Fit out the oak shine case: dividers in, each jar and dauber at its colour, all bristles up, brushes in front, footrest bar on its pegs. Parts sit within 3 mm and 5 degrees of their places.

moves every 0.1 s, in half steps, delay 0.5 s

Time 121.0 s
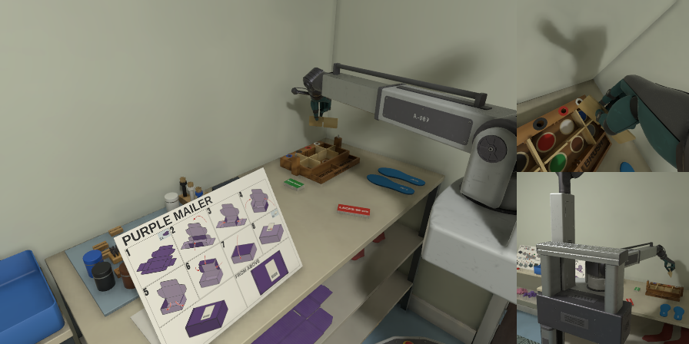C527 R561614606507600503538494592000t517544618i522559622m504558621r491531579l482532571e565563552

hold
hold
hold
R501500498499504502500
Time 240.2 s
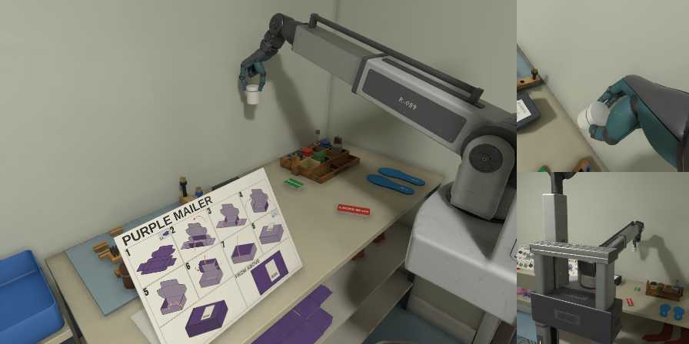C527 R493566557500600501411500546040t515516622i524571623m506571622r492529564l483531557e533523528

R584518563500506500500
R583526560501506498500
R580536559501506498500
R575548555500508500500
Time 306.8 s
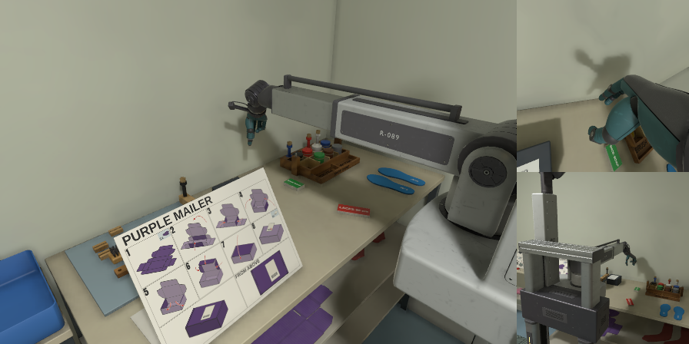C527 R482614546488599500502500600055t515513622i524583623m506583623r491532578l482532570e505566499

R408504451501496503500
R409504452499494502500
R409504451499494504500
R407504453500496504500
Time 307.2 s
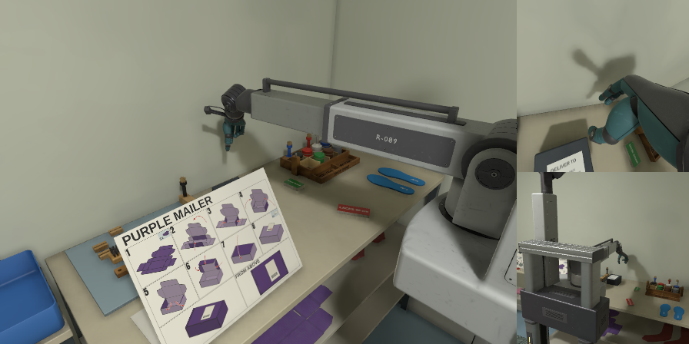C527 R464614536486599499499501600055t515513622i524583623m506583623r491532578l482532570e492566493

R414516456501496503500
R427534461499496502500
R450550474
R478562491
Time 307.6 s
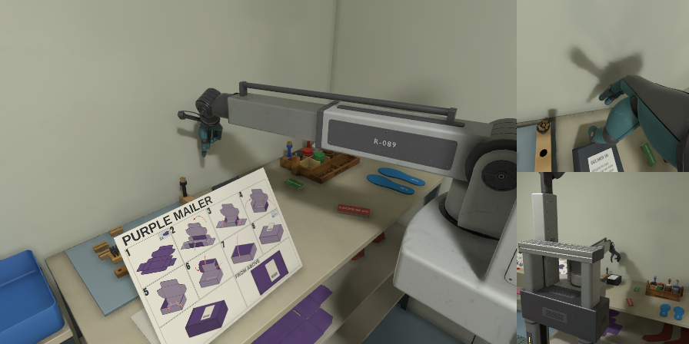C527 R442614523484599499494500600055t515513622i524583623m506583623r491532578l482532570e472567482

R493556497
R498544499
R498526499
hold
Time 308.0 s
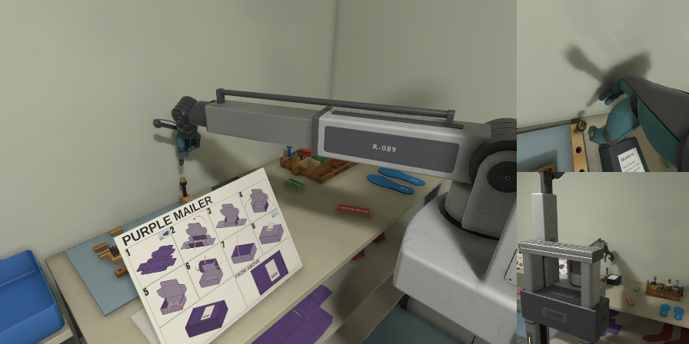C527 R427618515483599499492500600055t515513622i524583623m506583623r491532578l482532570e461570476

R497506501
R497506501
hold
hold
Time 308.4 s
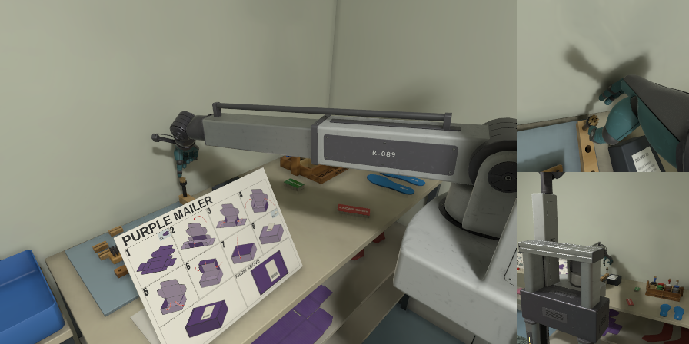C527 R426628515483598498492500600055t515513622i524583623m506583623r491532578l482532570e458579475

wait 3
R501516498t500502500i500499500m500497500
R502528494500498500500t500504500i500496500m500495500
R502538494i500492500m500495500
R500544496t500503500i500496500m500495500
R498542499i500498500m500496500
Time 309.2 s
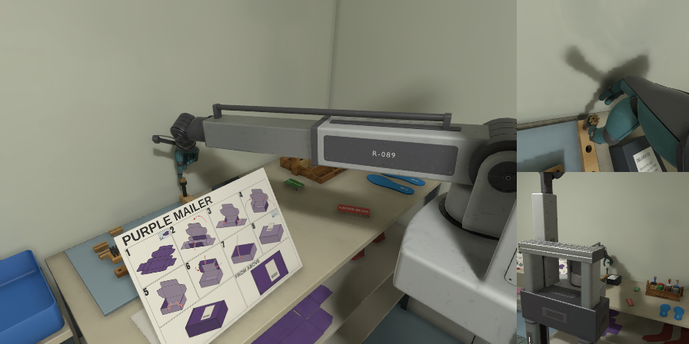C527 R426629515483598498492500600055t515513622i524583623m506583623r491532578l482532570e458580476

R498532499t500502500i500498500
R498516499
Rt500503500i500498500
R497506501t500501500i500498500m500499500
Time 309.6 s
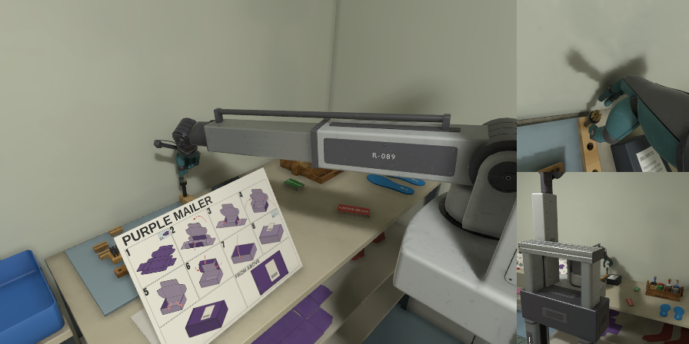C527 R427633514483598498491500600047t515516622i524578623m506578623r491532578l482532570e460584475

Rt500506498i500496499m500496499r500499498l501500499
Rt500502500i500500499m499500500r500499500l501500501
Ri500501500m500501500r500499500
Rt499501501i500497501m500498501r500501500l500500501
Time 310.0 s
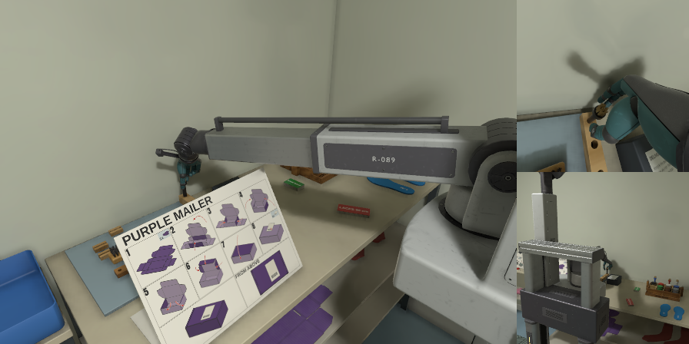C527 R427639514483598498491500600042t515518622i524575623m506574623r491532578l482532570e460590475

Rt500505500i500492500m500493500r500500499
Rt500508500i500491500m500490500
Rt500510500i500493500m500495500
Rt500504500i500495500m500495500
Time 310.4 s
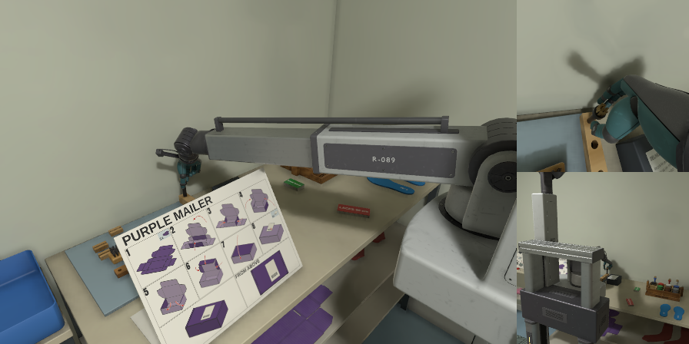C527 R427640514483598498491500600035t516522621i524572623m506572622r491531578l482532570e460590475

Rt500501499i500497499m500499499
Rt501507497i499495499m500496498r500499497l501500499
Rt502514495i499493498m500494497r500499496l502499496
R496496499t502515495r500499496
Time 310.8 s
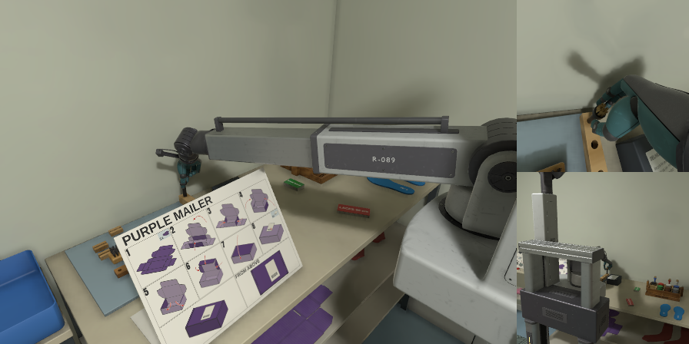C527 R427640514483598498491500600025t515526622i524566623m506567623r491531578l482532570e460590475

R496484499i498492498m500493498r500499496l502499496
R497468501r500499496l502499496
R499450502i498491498r500499496l501499496
R511438511t501509498i499494499m500496499r500499496l501499496
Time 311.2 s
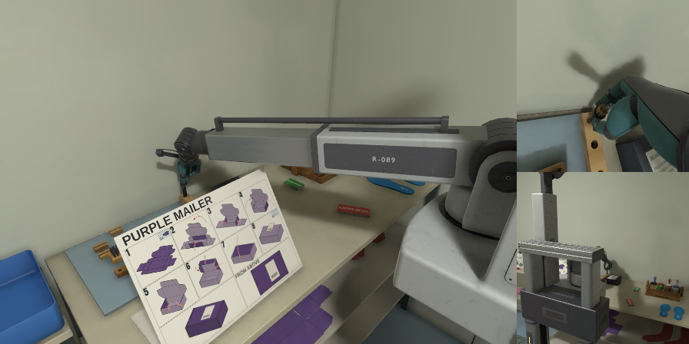C527 R427640514483598498491500600021t515528622i524564623m506564622r491531578l482532570e460590475

R531432530501502498500r500499496
R553440545501504498500r500499496l501500498
R568454557500506500500r500499496l500501498
R573464561500506500500
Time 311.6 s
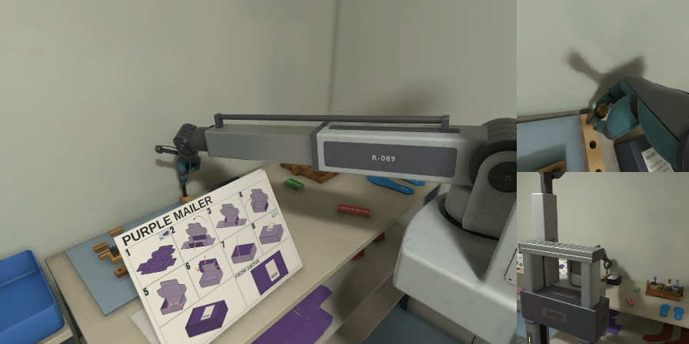C527 R427635514482598498491500600019t515529621i524564623m506563622r492530573l483530564e460586475

R575466562501506498500t500510497r500500496l500501499
R576470562501506498500
R576470564
R576468564500504500500
